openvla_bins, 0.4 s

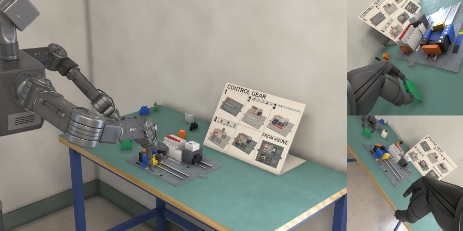R -65 174 1870, 0 93 36, 54 -30 78, 21, tips 12 16 104, 12 62 105, 5 37 62, -9 34 56, -18 33 50. L -209 108 2334, 1 94 35, -97 9 -23, 16, tips 13 -19 105, 13 -59 105, 6 -37 59, -9 -34 54, -18 -33 48. Base. Camera 973, -1 -94 -35

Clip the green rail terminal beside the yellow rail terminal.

128 128 128 128 128 128 66 128 128 128 128 128 128 128 128 128 128 128 128 128 128 128 160 103 82 128 104 119 2 128 124 126 128 133 126 128 128 126 128 128 126 128 127 126 128 128 128
